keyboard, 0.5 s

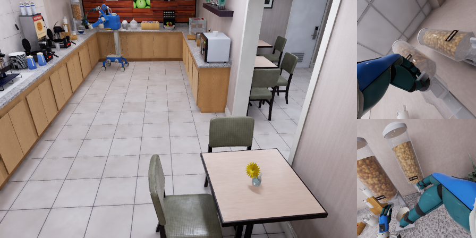R -2138 658 6584, -28 47 -84, -95 -1 31, 96, tips 15 -12 123, 21 106 124, 4 106 125. L -2299 851 6293, -99 0 -11, 2 99 -16, 10, tips 20 -32 125, 23 -58 125, 5 -55 125. Base. Camera 2000, 0 49 87, 100 -1 0

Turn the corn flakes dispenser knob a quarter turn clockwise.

L> z22 thumb -4 9 -1 index 0 -8 0 middle 0 -11 0
